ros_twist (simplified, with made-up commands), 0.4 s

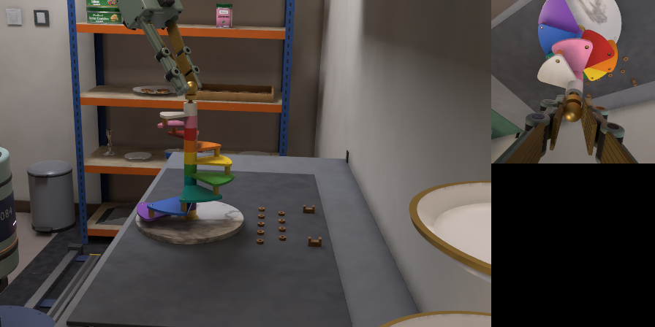R 676 -192 1123, 46 -34 -82, 59 81 0, 27. Base. Camera 853 -1413 1293, -3 96 -28, 100 4 3

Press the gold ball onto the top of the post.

twist: {linear: {x: 0.000, y: 0.000, z: -0.014}, angular: {x: 0.00, y: 0.00, z: 0.00}}
gripper: {position: 0.000}
cmd_vel: {linear: {x: 0.000, y: 0.000}, angular: {z: 0.000}}
